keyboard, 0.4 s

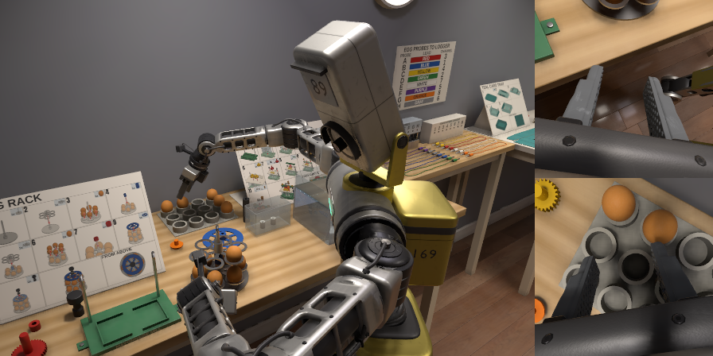R -289 629 1279, -45 88 12, 26 1 97, 51. L -113 629 714, 3 69 72, 100 0 -3, 40. Base. Camera 1617, 0 41 91, 100 0 0

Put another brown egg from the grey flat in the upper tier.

R> a17 f11 w46 q1
